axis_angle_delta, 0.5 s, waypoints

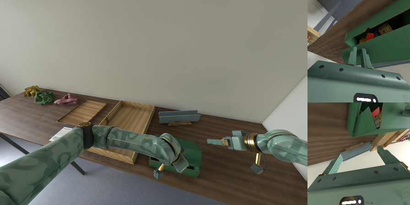R 468 -253 229, 48 49 -73, -41 86 30, 106. L 377 -75 177, 30 -37 -88, 79 62 1, 14. Base. Head 8 37. Camera 137 12 672, 79 12 -60, 15 -99 0

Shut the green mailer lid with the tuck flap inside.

right position: 4.6 9.8 -5.0; rotation: 0.12 0.81 0.57 19.9
left position: 0.1 0.1 0.0; rotation: -0.63 0.74 -0.24 0.1
base: 0.0 -0.1 0.0
